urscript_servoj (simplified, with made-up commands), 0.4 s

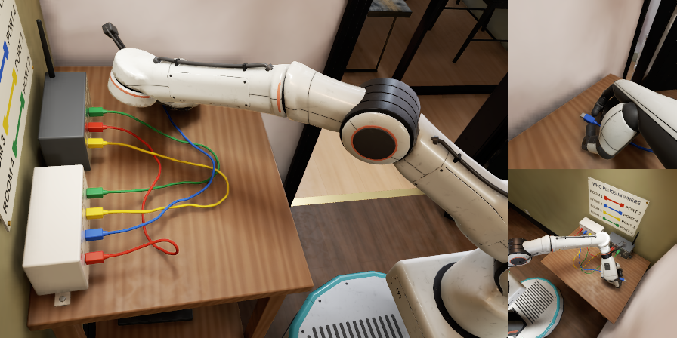R joints 34 59 50 -74 86 123, 620 -598 3, 26 -47 -84, -89 -45 -2, 8, tips 24 45 155, 25 88 157, 9 62 105, -14 57 94, -30 56 84. Torso joints 374. Base. Camera 673 212 717, -25 -60 -76, -96 21 16
servoj([0.5851, 1.0292, 0.8725, -1.2964, 1.5035, 2.1435])
rq_move(239)
set_thumb([0.024, 0.045, 0.155])
set_index([0.025, 0.088, 0.157])
set_middle([0.009, 0.062, 0.105])
set_ring([-0.014, 0.057, 0.094])
set_little([-0.030, 0.056, 0.084])
set_torso([0.374])
set_base([0.000, 0.000, 0.0000])

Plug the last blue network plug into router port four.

servoj([0.5850, 1.0318, 0.8732, -1.2953, 1.5018, 2.1454])
rq_move(250)
set_thumb([0.024, 0.048, 0.155])
set_index([0.026, 0.080, 0.157])
set_ring([-0.014, 0.057, 0.093])
set_base([0.000, 0.000, 0.0001])
